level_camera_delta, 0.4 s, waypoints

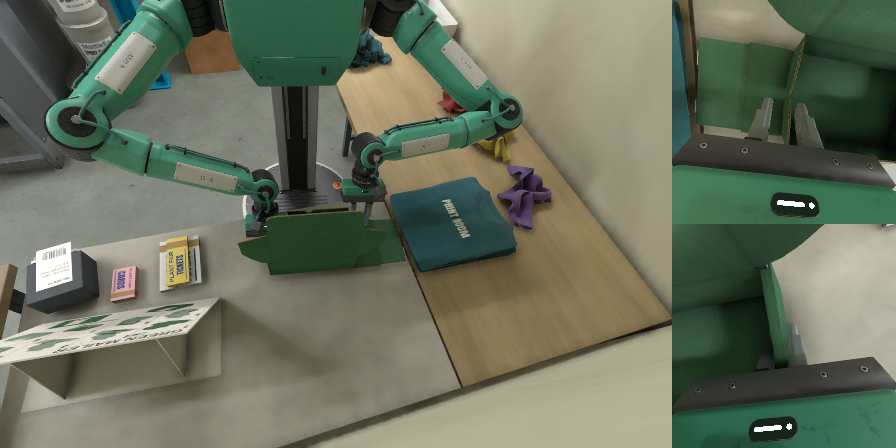R -121 840 399, 6 88 -47, -99 0 -13, 9. L 123 763 474, 0 92 -40, -99 -5 -11, 28. Base. Camera 863, 7 85 51, 100 -8 0

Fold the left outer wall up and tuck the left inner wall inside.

R499500500500501490498 L592468505519507530485 B500500500
